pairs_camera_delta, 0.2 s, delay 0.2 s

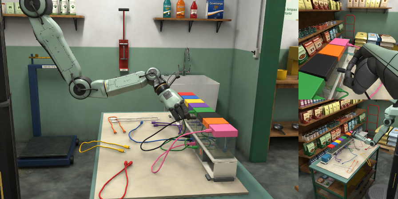R 175 88 1319, 56 81 19, 9 17 -98, 0, tips 22 46 130, 25 65 132, 9 54 76, -13 51 68. Base. Camera 595, 2 -97 -24

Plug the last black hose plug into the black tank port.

position x=+0 y=+0 z=+0 thumb thumb_x=+6 thumb_y=+30 thumb_z=-22 index index_x=+7 index_y=-28 index_z=-23 middle middle_x=+0 middle_y=+0 middle_z=+1 ring ring_x=+0 ring_y=+0 ring_z=+0 | base forward=+0 left=+0 turn_left=+0.0
